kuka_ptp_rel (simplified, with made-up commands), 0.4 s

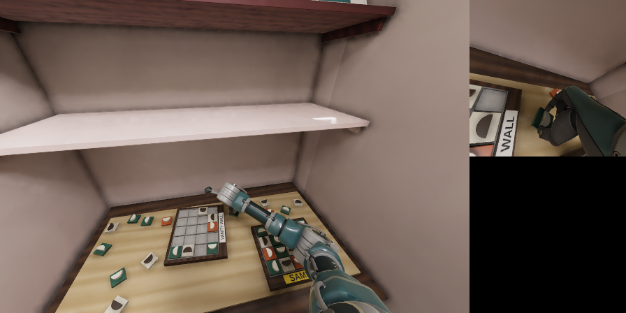R joints 28 44 -27 91 15 -88 74, 573 -385 74, 1 1 -100, 56 -83 -1, 18, tips 15 23 124, 16 69 125, 6 43 65, -10 41 58, -22 40 53. Torso joints 765. Base. Camera 126 -59 692, 70 -52 -49, -60 -80 0

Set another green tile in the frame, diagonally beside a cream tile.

PTP_REL {A1 0.41, A2 2.09, A3 -1.28, A4 2.96, A5 5.26, A6 7.08, A7 -12.09}
GRIP(3.7)
SET_middle({middle_x 0.0, middle_y 1.0, middle_z -0.6})
SET_ring({ring_x 0.1, ring_y 1.0, ring_z -1.3})
